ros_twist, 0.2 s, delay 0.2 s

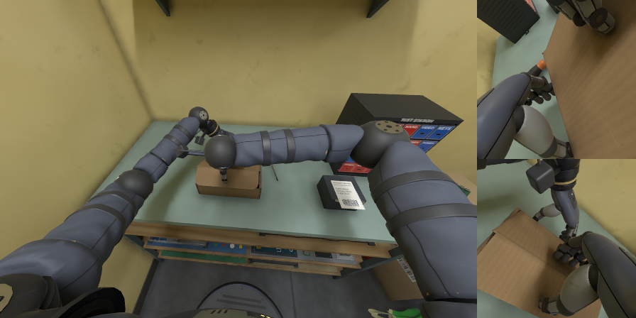R 480 92 147, 3 0 -100, 100 2 3, 65, tips 15 7 124, 21 86 125, 4 87 125, -13 86 121, -28 89 109. L 635 113 63, 5 0 -100, -8 100 0, 80, tips 15 1 124, 21 -95 125, 3 -94 125, -12 -95 121, -28 -95 107. Base. Head 7 46. Camera 130 10 572, 69 8 -72, 12 -99 0

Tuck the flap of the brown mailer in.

right_twist: {linear: {x: 0.038, y: 0.001, z: -0.035}, angular: {x: -0.01, y: -0.22, z: 0.00}}
right_gripper: {position: 0.063}
right_thumb: {thumb_x: 0.005, thumb_y: -0.002, thumb_z: 0.000}
right_index: {index_x: 0.000, index_y: 0.000, index_z: 0.000}
right_middle: {middle_x: 0.000, middle_y: 0.000, middle_z: 0.000}
right_ring: {ring_x: 0.000, ring_y: 0.000, ring_z: 0.000}
right_little: {little_x: 0.000, little_y: 0.000, little_z: 0.000}
left_twist: {linear: {x: 0.000, y: 0.000, z: 0.000}, angular: {x: 0.00, y: 0.00, z: 0.00}}
left_gripper: {position: 0.080}
left_thumb: {thumb_x: 0.000, thumb_y: 0.000, thumb_z: 0.000}
left_index: {index_x: 0.000, index_y: 0.000, index_z: 0.000}
left_middle: {middle_x: 0.000, middle_y: 0.000, middle_z: 0.000}
left_ring: {ring_x: 0.000, ring_y: 0.000, ring_z: 0.000}
left_little: {little_x: 0.000, little_y: 0.000, little_z: 0.000}
cmd_vel: {linear: {x: 0.000, y: 0.000}, angular: {z: 0.00}}
head: {pan: 0.00, tilt: 0.00}
